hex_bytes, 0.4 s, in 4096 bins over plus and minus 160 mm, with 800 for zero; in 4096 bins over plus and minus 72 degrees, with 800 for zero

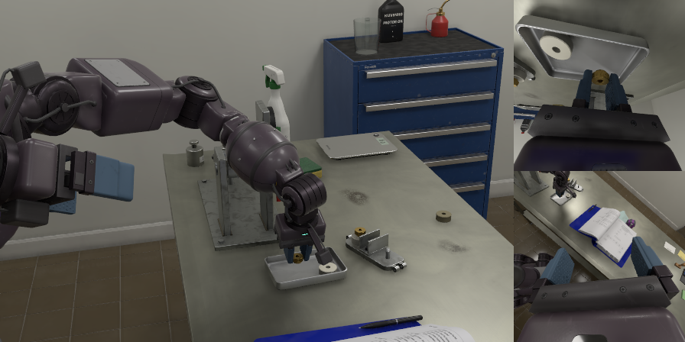R -190 300 656, 65 48 58, 76 -38 -53, 94. L 52 740 1251, -9 94 33, -97 -1 -24, 25. Camera 800, -2 40 92, 100 4 0

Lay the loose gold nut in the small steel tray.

8008008008008008000008757E49517FA8007FDD80
